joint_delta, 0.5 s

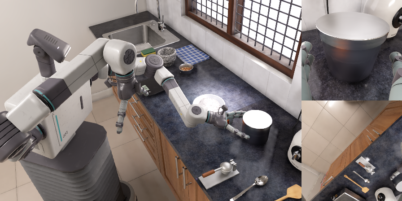R joints 150 29 -97 101 135 -98 -17, 485 -72 375, 0 0 -100, 0 100 0, 126, tips 0 -102 125, 12 102 129, -12 102 129. L joints 85 43 -100 83 -8 -53 -163, 848 279 73, 95 19 -26, 19 -98 0, 126, tips 0 75 145, 12 -74 147, -12 -74 147. Torso joints 189. Camera 867 -697 995, -35 71 -62, 93 35 -12

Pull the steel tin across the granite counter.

R501500500500501500500500t500500499i500500499m500500499 L503450492391503561515500
